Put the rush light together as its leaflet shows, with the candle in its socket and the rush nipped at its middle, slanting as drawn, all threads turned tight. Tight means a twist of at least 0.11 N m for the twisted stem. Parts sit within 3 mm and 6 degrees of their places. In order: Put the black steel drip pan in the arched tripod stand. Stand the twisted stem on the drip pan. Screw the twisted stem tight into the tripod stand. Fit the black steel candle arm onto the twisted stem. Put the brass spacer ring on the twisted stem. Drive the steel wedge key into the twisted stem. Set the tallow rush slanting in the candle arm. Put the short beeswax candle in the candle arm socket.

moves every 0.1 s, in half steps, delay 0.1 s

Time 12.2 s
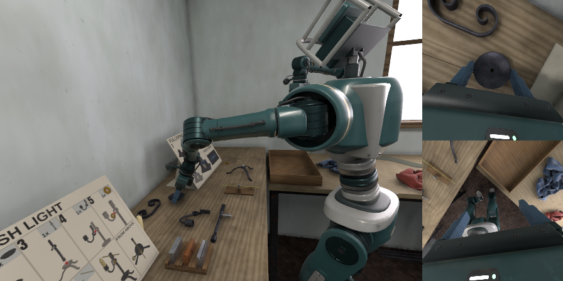C514 R604537494500600500577500564110e674495519 L450625460458590503508500600078e487536395

L504424505
L510414507498504499500
L525412517500510500500
L540416527500514500500
L553422539500518500500
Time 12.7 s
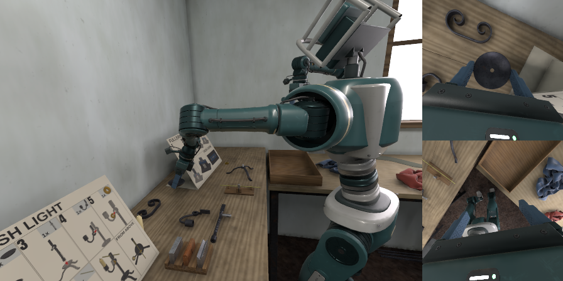C514 R604537494500600500577500564110e674495519 L453606462458590505511500599078e486525390

L564428549498522499500
L570434553498526499500
L570440553500528500500
L578454556500530500500
L581472558500530500500e513478541
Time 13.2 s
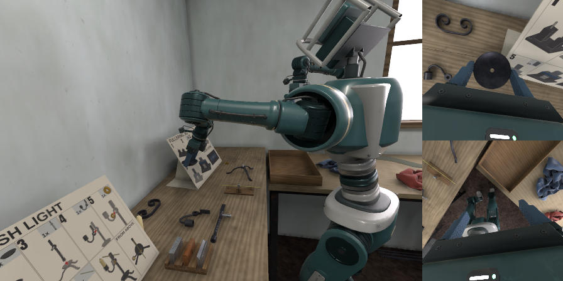C514 R605537494500600500577500564110e674495519 L470587474460590514533500595078e487517394

L588486563500532500500
L590496564500534500500
L591500565500534500500
L591500565500534500500
L594500565501534498500
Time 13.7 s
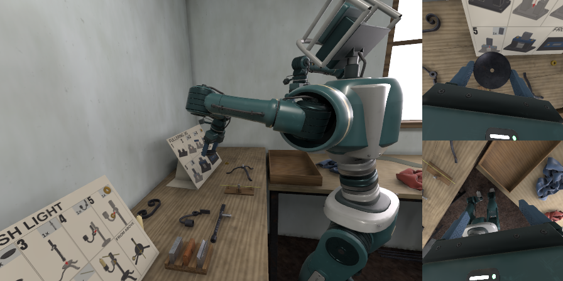C514 R605537494500600500577500564110e674496519 L491583488464590524557501582078e491514407

L594502565501534498500
L590506564500534500500e534500560
L588512563500532500500
L589520561500532500500
L589528558502532501500
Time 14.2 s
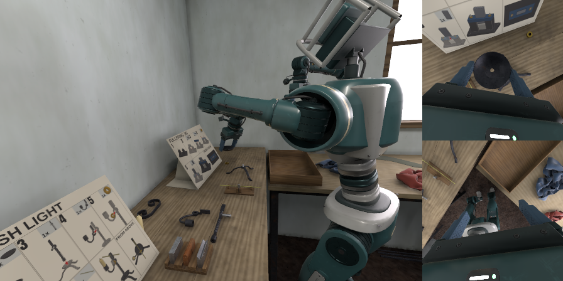C514 R605537494500600500577500564110e674496519 L518584507474591534581501558078e500515423

L577534553502530501500
L566538545501524498500
L547542530501516498500
L529544518500510500500
L512540508
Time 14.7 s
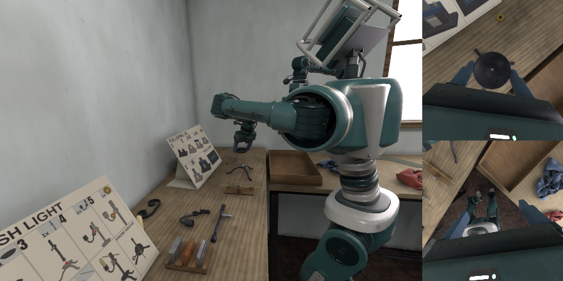C514 R605537494500600500577500564110e674496519 L538594520483590539593501537078e510522436

L503534502500502500500
L498520499
L498510499
hold
hold
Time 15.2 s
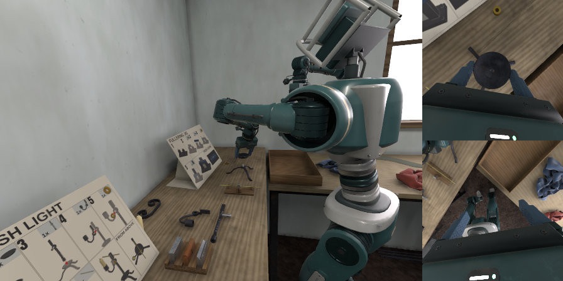C514 R604537494500600500577500564110e674496519 L539601521484590540594501535078e512527438

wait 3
L500504500
L498510499
L499518497
L499524494
L499528494503500499500
